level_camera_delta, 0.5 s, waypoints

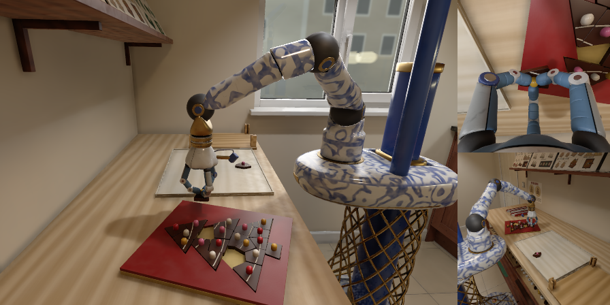R -71 370 716, 0 100 0, -55 0 -84, 10, tips 0 -13 132, 11 6 132, -11 6 132. Base. Camera 435, 1 32 95, 100 -2 0

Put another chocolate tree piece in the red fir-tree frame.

R520502388500516499490t500503498i496496497m505498498 B500500500
